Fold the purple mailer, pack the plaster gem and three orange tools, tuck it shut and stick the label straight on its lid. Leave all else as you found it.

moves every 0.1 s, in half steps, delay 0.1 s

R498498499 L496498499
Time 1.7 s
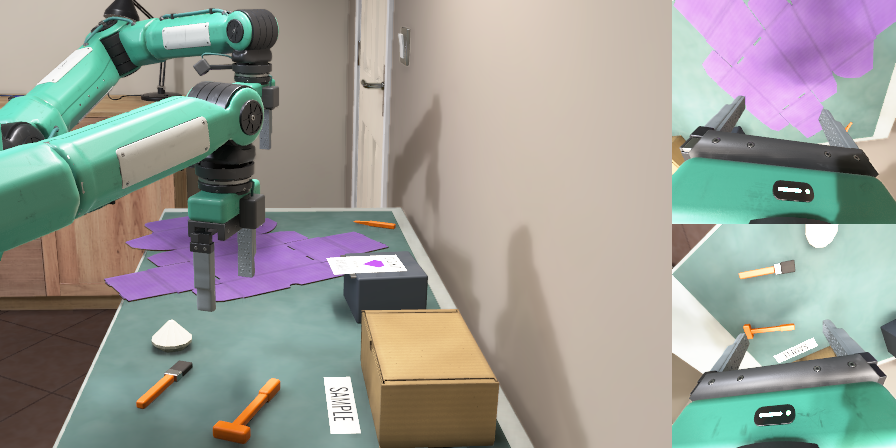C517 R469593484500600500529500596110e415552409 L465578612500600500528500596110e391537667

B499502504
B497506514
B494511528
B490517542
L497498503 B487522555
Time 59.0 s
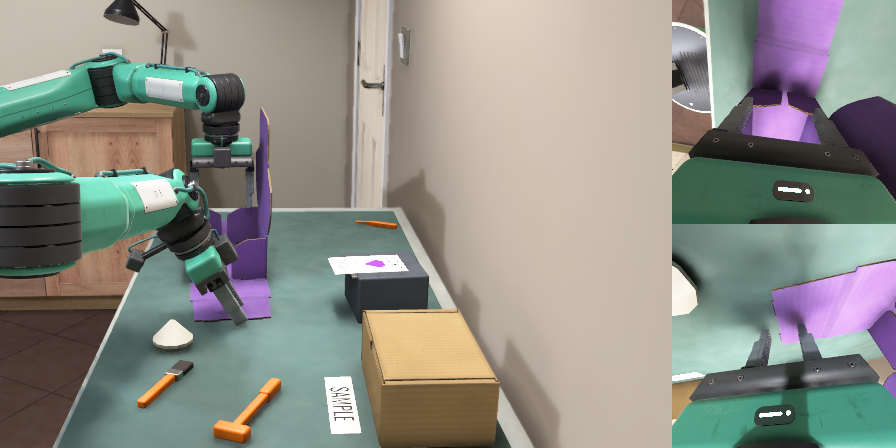C517 R466625541545587519478491597041e426559441 L448608630499600500599500516086e380556692

R490502528 L500520500
R492502527
R496500518500502500500
R499496510496504501500 L498520499
R499492508492506499500
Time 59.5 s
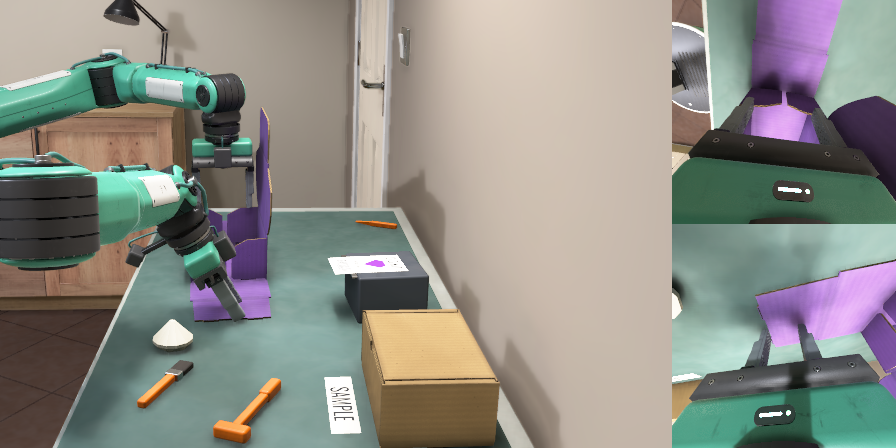C517 R465625545545588516480493598040e429558446 L449608630500600501599500516086e380556692

R499486508488506498500e517476536
R500480513484508497500
R498472516486508497500
R497466520497502497500
R495460526509496499500
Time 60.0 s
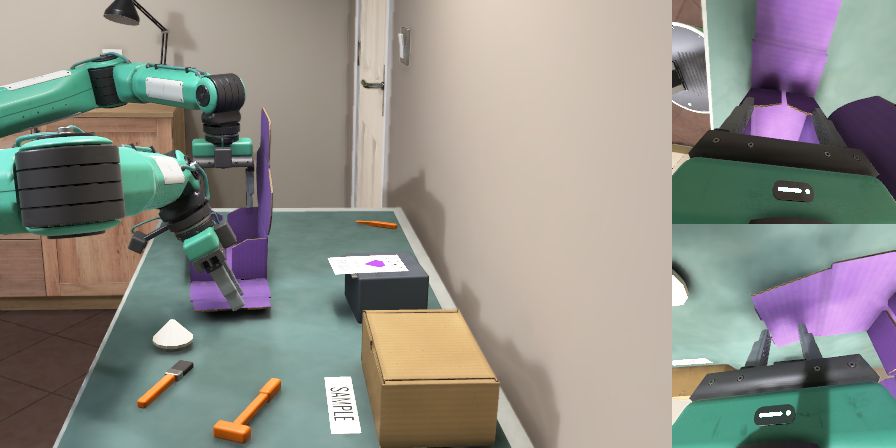C517 R465620545547588502486505599041e433552454 L449608630500600501599500516086e380556692

R492454535516492502500
R491452543518490502489
R490460552514492503500
R491474556508496501481e514484533
R489496560502500501500e524484553
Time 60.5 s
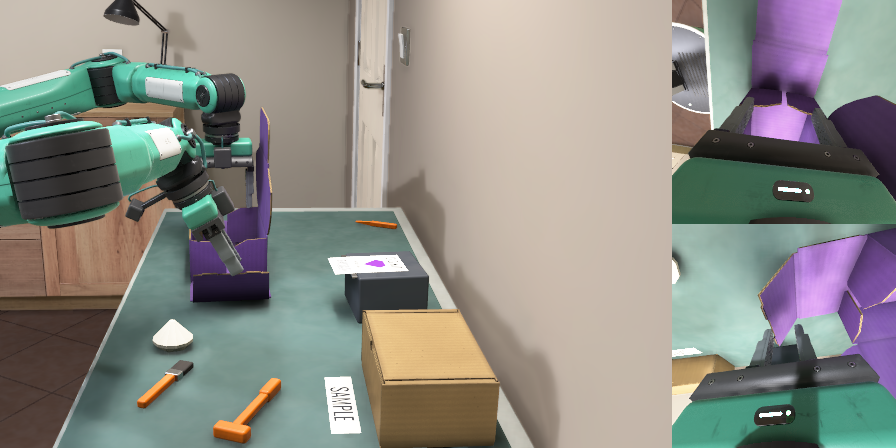C517 R463608554546588513481496598023e433548456 L449608630500600501599500516086e380556692

R492518552497502501495e526492558
R496540524495504502500
R501558496493504502495
R503560484
R501560490497502508487
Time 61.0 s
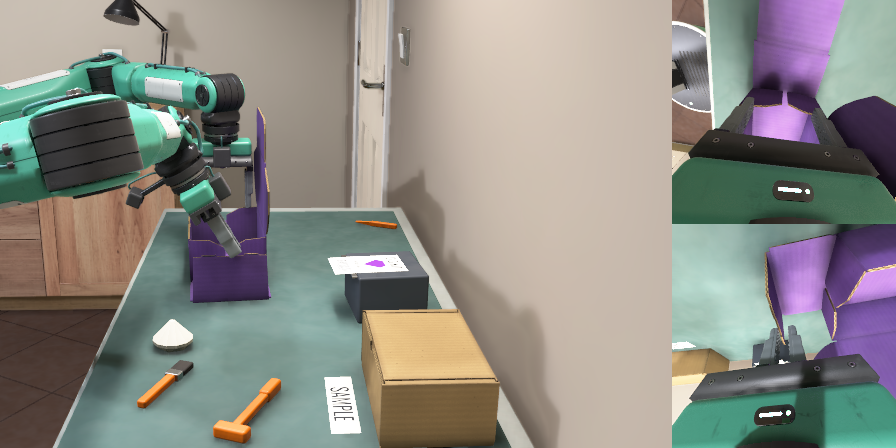C517 R462611558547588507484501599013e436547464 L448608630500600500599501517086e380557692

hold
hold
R497498501
R497498501500500500500
hold
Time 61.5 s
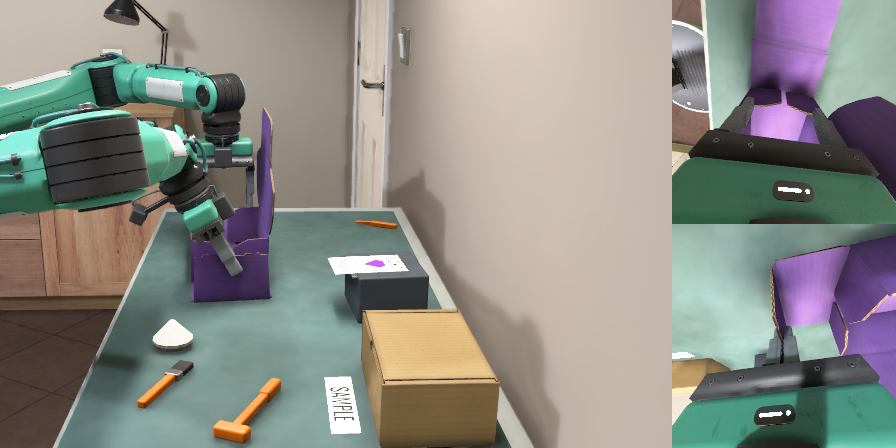C517 R463614558546588508484500599002e437548463 L449608630500600500599500517086e380556692

hold
R500486500 L494520500499500502496
R502472501500498500500
R502456507 L494520500
R499444515
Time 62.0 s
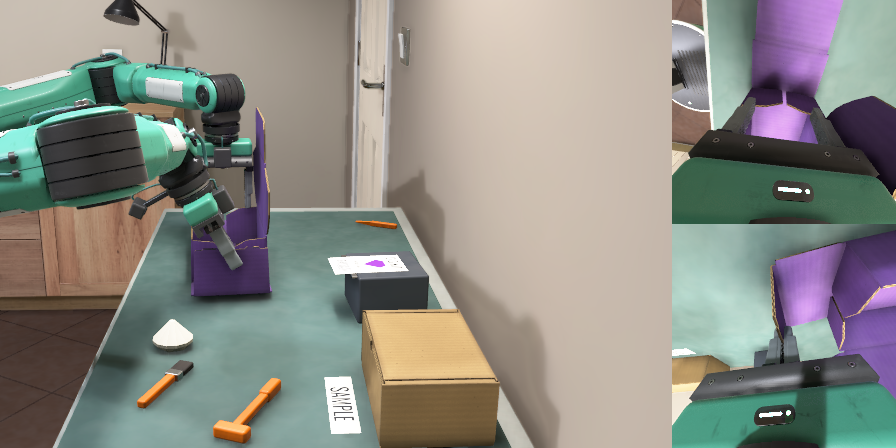C517 R463609559546588508483500599002e436546463 L448608630500600500599500517082e380556693

R495436532500500500500e500464530
R492436546e503460546
R490444564
R488456570
R493476550
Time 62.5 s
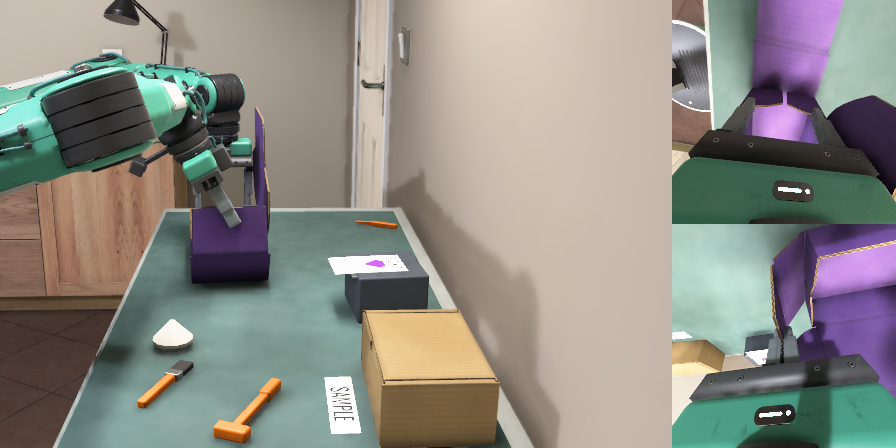C517 R461595571546588507483501599002e437537475 L448608630500600500599500517082e380556693

R498490518502500501528
R504490482508496501500 L498520499502502501500
R507486456516492503508
R514492426522490504500e468536382
R517504411526488505493e454552362
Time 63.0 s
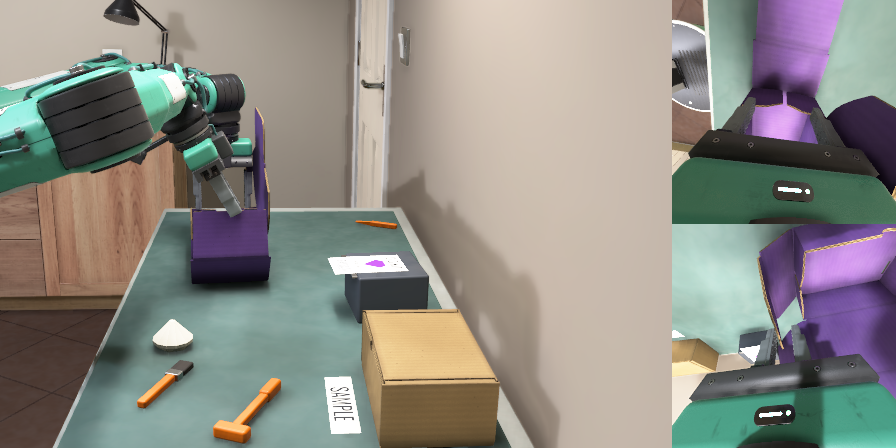C517 R462592565544588518479491597022e434541463 L448608630500600500599500517082e380556693

R518510402526486505500e441564356
R520514403526486505494e432570363
R516528421526486505500
R511548445524486504500
R506576472522488504500
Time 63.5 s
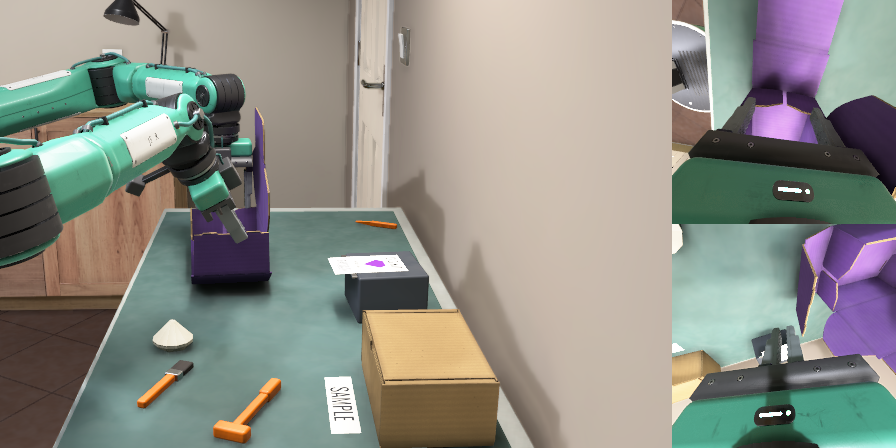C517 R466598544537582543468468589009e418558432 L448608630500600500599500517082e380556693

R500596494520490503491
R496608505520490503500e484544479
R497600508520490503500
R498560506512494502500
R497522503
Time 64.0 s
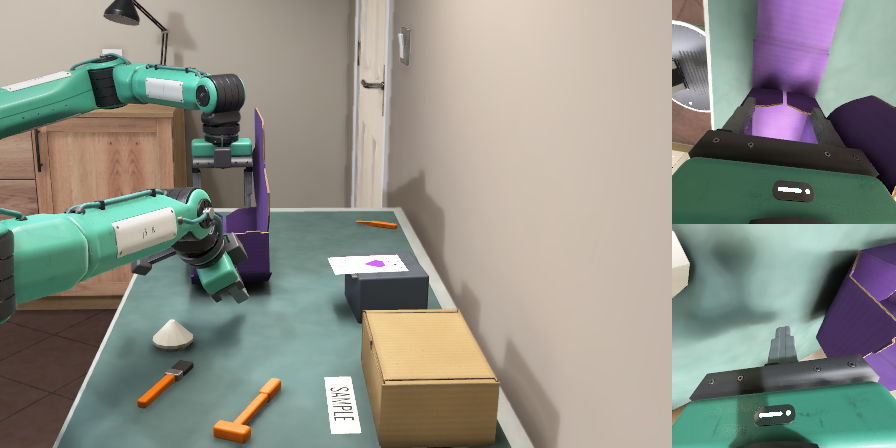C517 R467621543531575559461453580000e413569427 L448608630500600500599500517082e380557693

hold
hold
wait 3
R501498504
hold
R499500502
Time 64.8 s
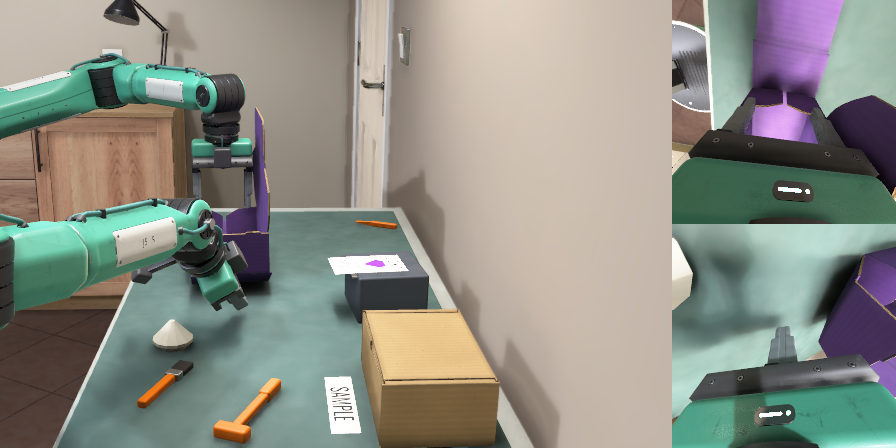C517 R466621544531575559461453580000e414569427 L448608630500600500599500517082e380557692

hold
hold
R493506538500498500500
R487510572
R484498586506496502500 L497520501
R487476572510496501500
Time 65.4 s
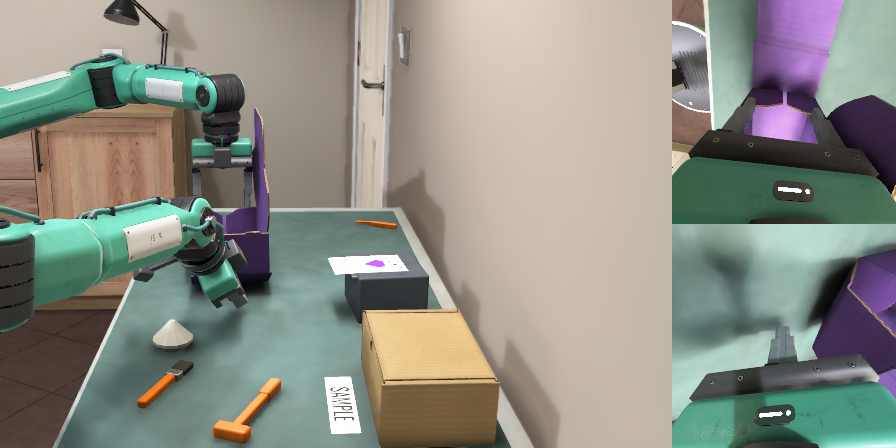C517 R465623553530575559461453579000e421569434 L448608630500600500599500517082e380557692

R489456554510496501500
R493446538508496501520
R498436529506496500500e511476517
R499436527502498501534e513472517
R498444542e523470531
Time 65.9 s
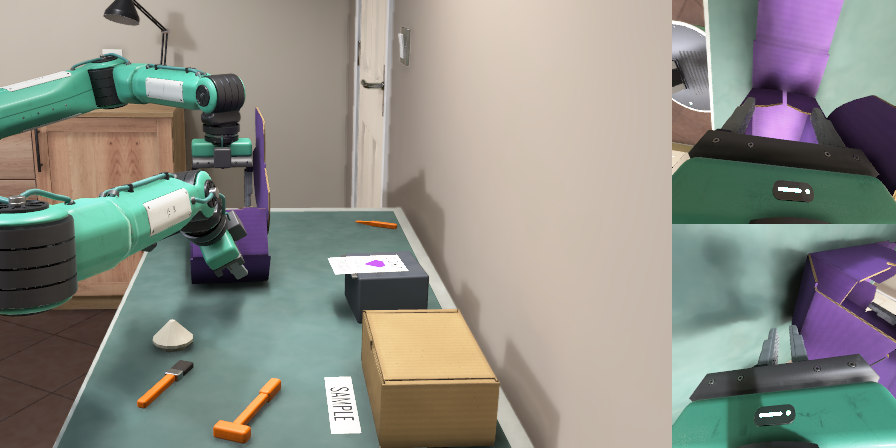C517 R464610564527571566458447574030e425564439 L448608630500600500599500517082e380556693

R494464557498502499515e534472553
R494480566488506498500
R488492564474514495500
R475502563467518492500
R466508560469518493500
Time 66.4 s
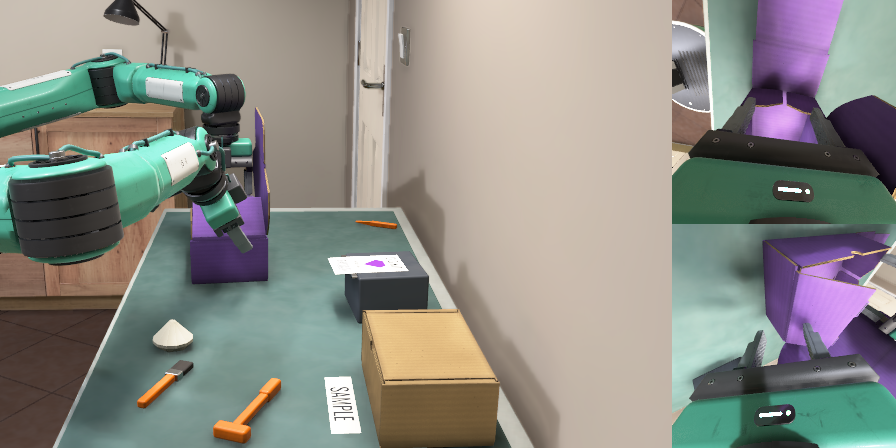C517 R462604578532577555463457582055e436554459 L448608630500600500599500517082e380556693

R473508539480512495500
hold
R498502499
hold
hold
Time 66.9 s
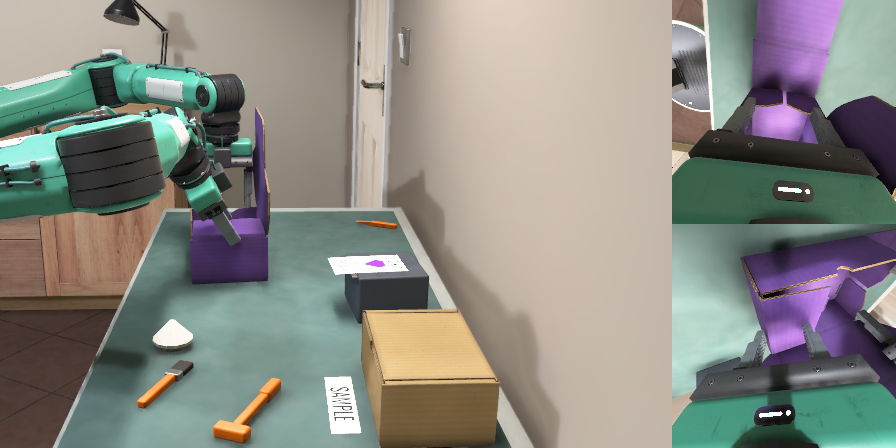C517 R458605585538582543468468589055e440551469 L448608630500600500599500517082e380556693

hold
R499502502
R497504501
hold
R498502499497498501500
R500500500
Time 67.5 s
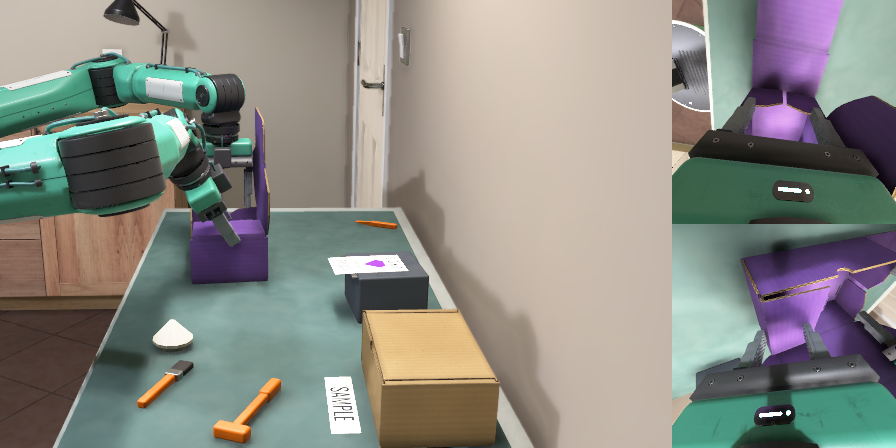C517 R457606585538582543468468589055e440551469 L448608630500600500599500517082e380556693

R499500502500500500500
hold
R500514500492504499500
R502536501478510496494e512484551
R504544501468516495500
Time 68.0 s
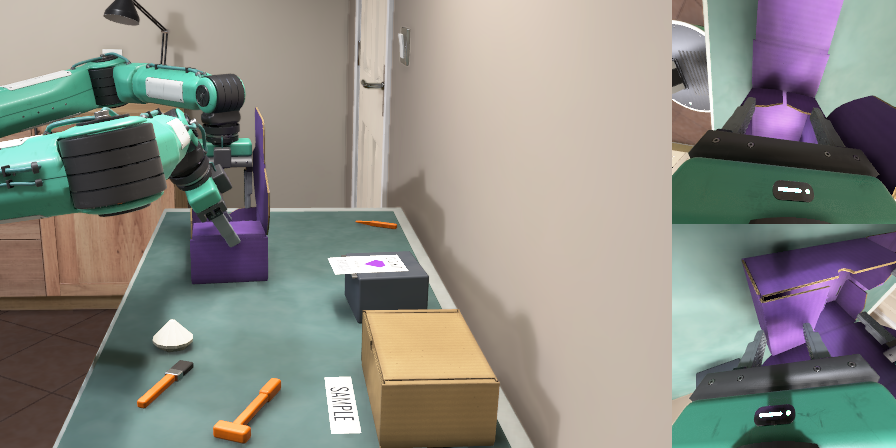C517 R458607584538584539469472591055e441550473 L448608630500600500599500517082e380557693

R504534499464518494488
R504526495469516493500
R501526496476512496490
R503524491484510498490
R502522494494504500490
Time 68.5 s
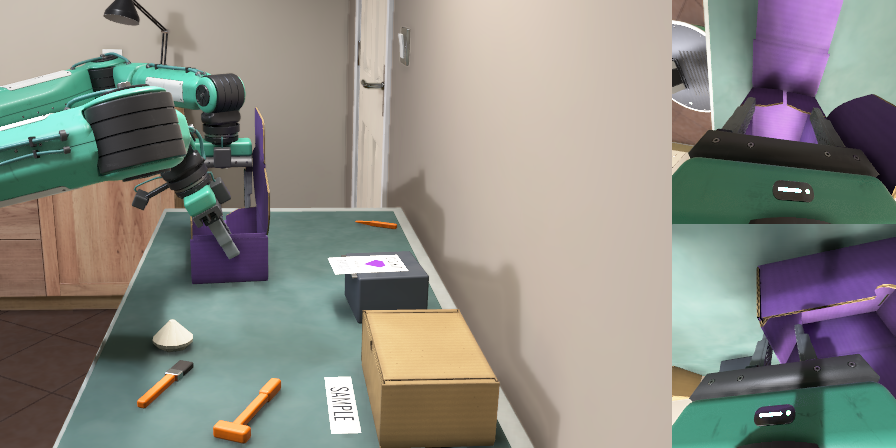C517 R459615583546588510482499598030e443545489 L448608630500600500599500517082e380557692

R502516488498500499490
R503520486499498502490
R503524484497500501490
R502532484497500501490
R503536484495500502490
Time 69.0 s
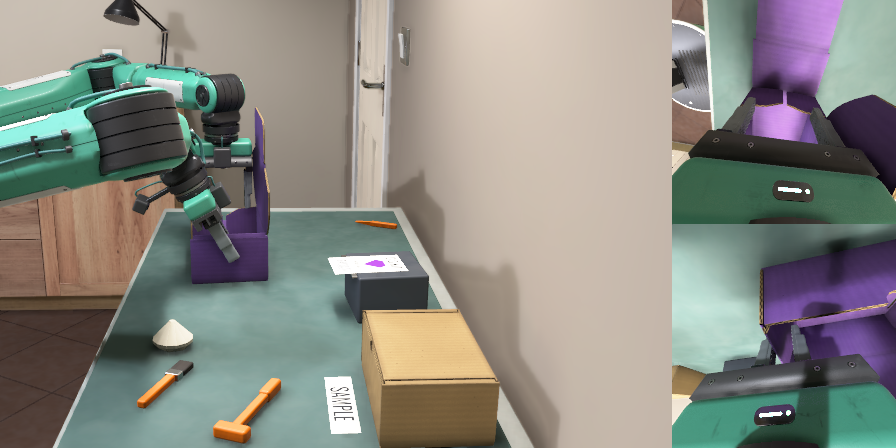C517 R459616582547587510482498598021e443546487 L448608630500600499599500517082e380557692

R503534486494500504490
hold
hold
hold
R501530490494500504506
